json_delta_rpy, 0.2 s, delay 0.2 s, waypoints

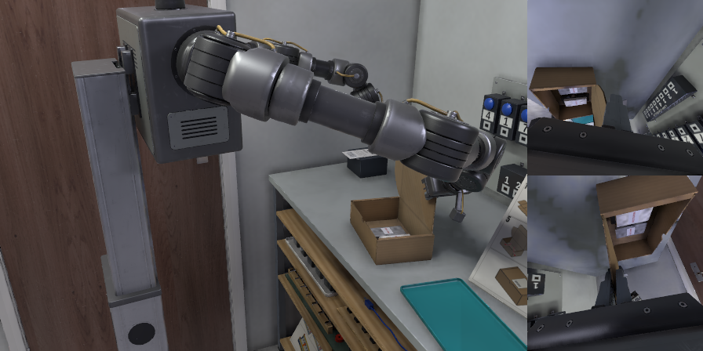R 634 -168 174, 17 75 -63, -97 23 0, 6. L 720 99 176, 21 -57 -79, 90 -22 39, 0. Base. Camera -162 -1043 707, 33 86 -39, 93 -37 -4

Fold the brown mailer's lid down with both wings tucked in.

{"right": {"position": {"x": -0.7, "y": -1.2, "z": -5.1}, "rotation": {"roll": -0.5, "pitch": 0.1, "yaw": 0.0}, "grip": 0.00}, "left": {"position": {"x": -13.7, "y": -19.4, "z": 0.4}, "rotation": {"roll": 0.5, "pitch": 0.1, "yaw": 0.2}}, "base": {"forward": -0.1, "left": 0.0, "turn_left": 0.0}}
